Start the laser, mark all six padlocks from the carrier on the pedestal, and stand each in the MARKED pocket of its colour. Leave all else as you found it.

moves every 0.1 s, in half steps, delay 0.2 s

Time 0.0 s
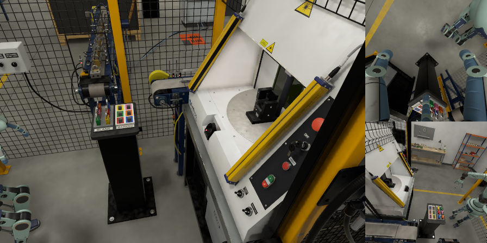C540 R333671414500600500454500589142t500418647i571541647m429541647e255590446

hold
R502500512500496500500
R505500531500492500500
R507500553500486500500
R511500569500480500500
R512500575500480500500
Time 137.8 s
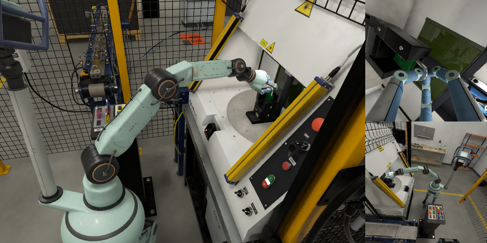C540 R611653496585550518549413510000t500493646i506503643m494503643e481616441

R423498486499500503500
R408496488498500505500
R401498491497502508500
R394500497498502510500
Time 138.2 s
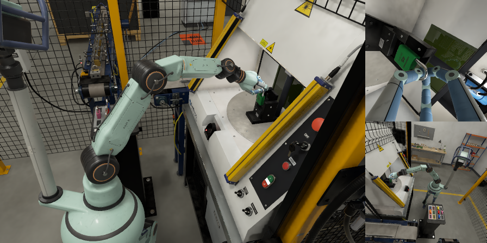C540 R596653493585550518549414510000t500493646i506503643m494503643e468604438

R394500501498500513500
R395500506497500515500
R392502510496500518500
R394504513494500519500
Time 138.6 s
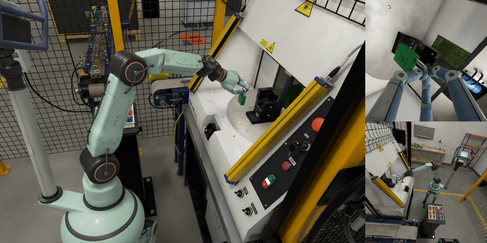C540 R573653492581556517555417511000t500493646i506503643m494503643e452595432

R397502514494500519500
R396502517495502521500
R394502518495502521500
R392504518496500522500
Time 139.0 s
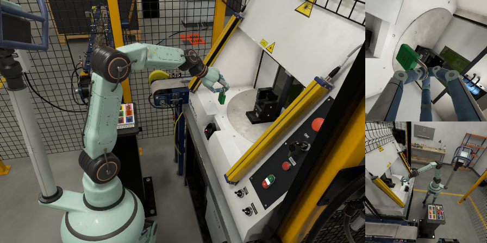C540 R550654495573566515565425514000t500493646i506503643m494503643e441591427

R393506520494500523500
R397508523492500524500
R398508525492500524500
R397510527491500525500
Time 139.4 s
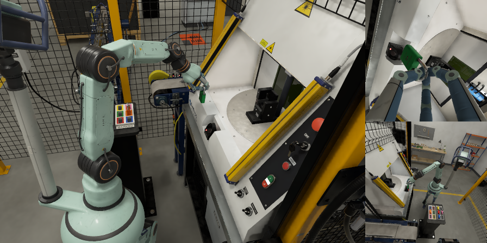C540 R526655498563577512575436516000t500493646i506503643m494503643e435589423

R400510528492500527500
R397514532490502528500
R401516534486502530500
R402518538487500532500
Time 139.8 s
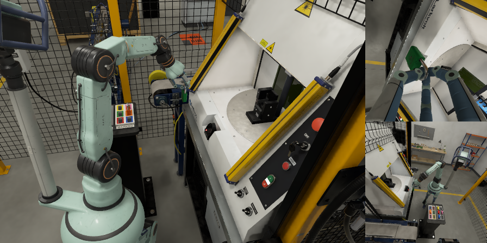C540 R503658504548587507585451519000t500493646i506503643m494503643e434589425

R403520540487500532500
R403522540486500533500
R403524542486500533500
R405524543486502530500
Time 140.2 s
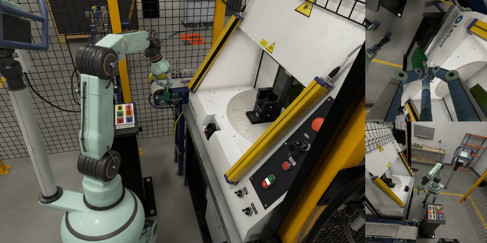C540 R481662511529596497594473522000t500493646i506503643m494503643e435592434

R404524541486502530500
R404524541489500526500
R401526543492500523500
R403526542491500518500
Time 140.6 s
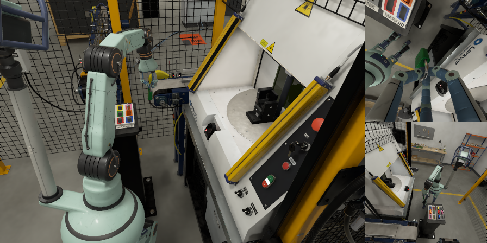C540 R460667520508599487597495523000t500493646i506503643m494503643e435598445

R402526541494500514500
R405530539497500511500
R410536536
R417546535
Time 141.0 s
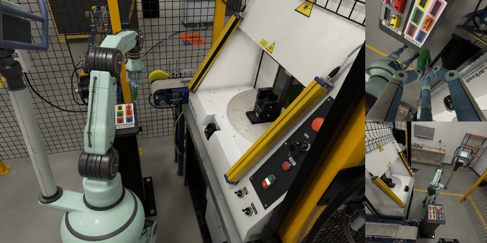C540 R439673528498598482597506522000t500493646i506503643m494503643e432603455

R427554529
R446562522
R461570516
R473572512
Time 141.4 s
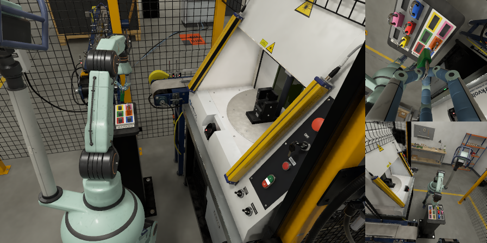C540 R422684535497598481597508522000t500493646i506503643m494503643e427609462

R483568507
R492558502
R497544499
R500528500
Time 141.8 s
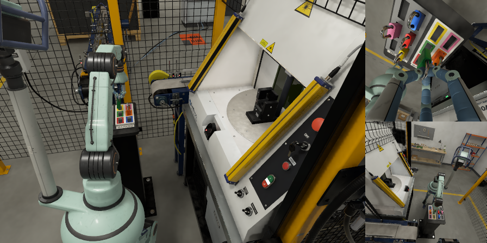C540 R417700538496598481597508522000t500493646i506503643m494503643e425613467

R500514500
R500506500
R500502500
hold
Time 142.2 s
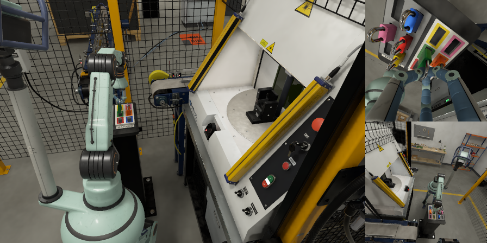C540 R416705538496598481597508522000t500493646i506503643m494503643e425614468

R500500500
hold
hold
hold
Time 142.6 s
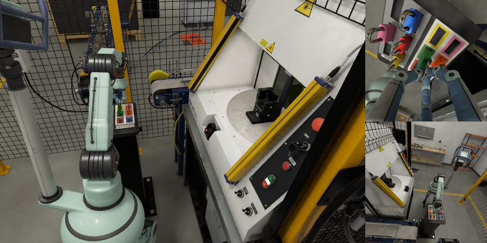C540 R416706538496598481597508523000t500493646i506503643m494503643e425614468

R502502499
R501506497
R501508497
R501508497
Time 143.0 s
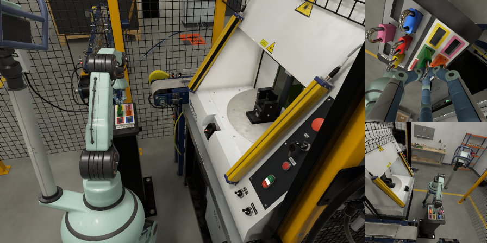C540 R417706538496598481597508523000t500493646i506503643m494503643e425614468

R501508497
R501508497
R502508499
hold
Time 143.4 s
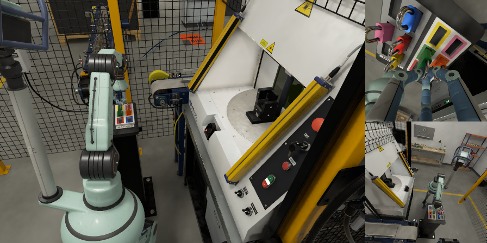C540 R417708537496598481597508523000t500493646i506503643m494503643e425615468

R505502502
R508502503
R503504501507500492500
R492506497517500480500
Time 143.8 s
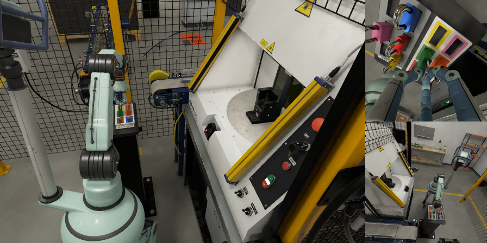C540 R418709537496598481597508523000t500493646i506503643m494503643e425615469

R486506494522500473500
R485506492521500471500
R485506492521502471500
R486504494520502474500
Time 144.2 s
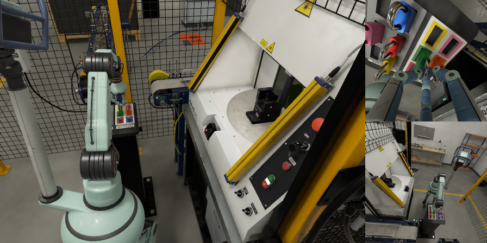C540 R416711537511599493597491522000t500493646i506503643m494503643e421610464

R491500496512500485500
hold
hold
Rt500492500i509506504m491506504
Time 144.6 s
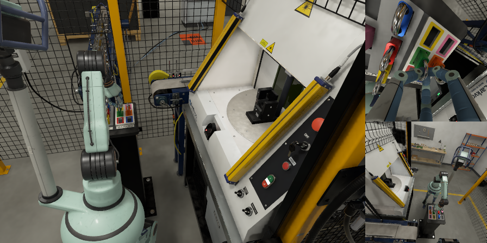C540 R414712536526596504594474520000t500493646i506503643m494503643e417608461

R499498498t500479501i520512504m480512504
R499496498t500478501i521512504m479512504
R498494501t500483501
R498494501i507504500
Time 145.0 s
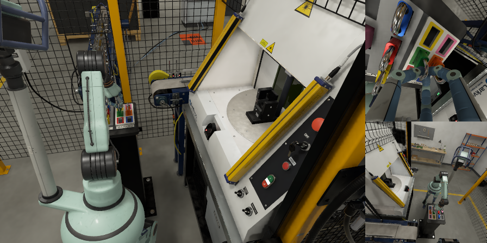C540 R414711536526596504594474520024t500480646i517510646m483510646e417608461

R497494499
R497490499
R497486499
R497480499
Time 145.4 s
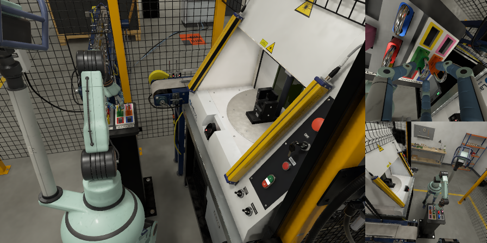C540 R414710536526596504594474520047t500468647i527515646m473516647e417607460

R496472500
R496462500
R490456498499500498500
R468452494500500496500
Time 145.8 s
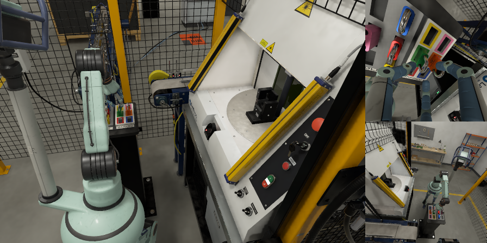C540 R413704536526596504594474520047t500468647i528516646m473516647e418605458

R443454490503500492500
R419468484503500489500
R407482481503500489500
R400490483502500487500
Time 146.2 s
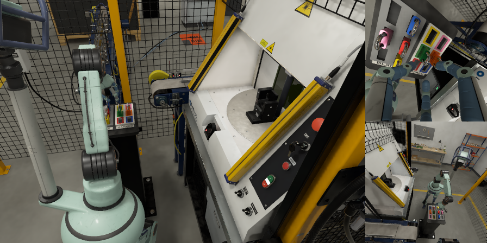C540 R404694534530595506593469519047t500468647i528516646m472516647e413604455

R406492484502500487500
R417504485502500490500
R440516489501500493500
R472522494502500495500
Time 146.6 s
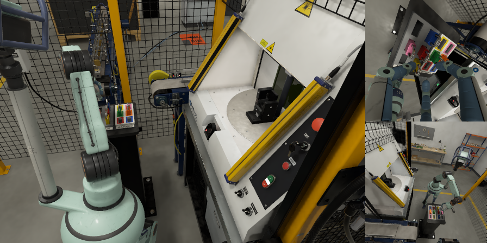C540 R383692530539592508590460519047t500468647i528516646m472516647e402608456

R497522499
R504516500
R503508501
R503504501
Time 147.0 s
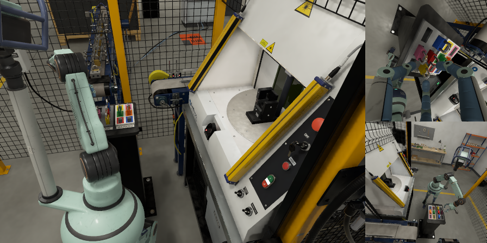C540 R378696529542590509589457518047t500468647i528516646m472516647e399610457

hold
R500500500
hold
hold
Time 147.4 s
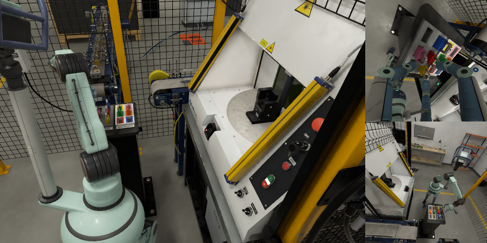C540 R379697530542591509589458518047t500468647i528516646m472516647e399610458

hold
R505514502t500513499i490494500m511494499
R513528502
R515536503t500513500i490494500m511494500
R518536504t500511500i489494500m510494500
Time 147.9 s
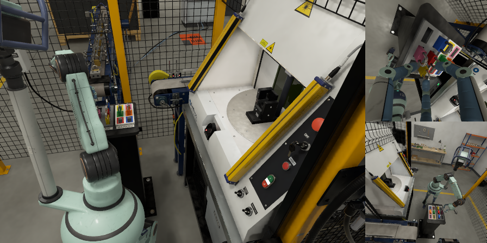C540 R380700530542591509589458518031t500478646i521512647m479512647e399610458

R518536504t500503499i495498498m504498498
R515532503t500514493i481490490m518490490
R512526501t500502499i497498498m503498498
R507518501t500513494i485491491m515491491
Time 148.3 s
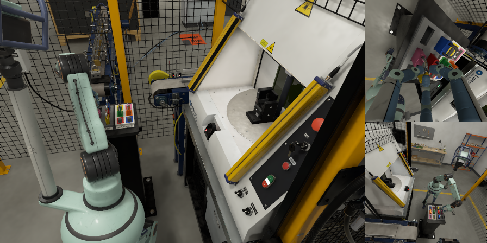C540 R383708531542590509589457518009t500487645i510506644m490506644e400612461

R505512502t500524485i477483481m523483481
Rt500529479i470481470m530481470
Rt500523483i472485474m528485474
Rt500521485i473487477m527486477
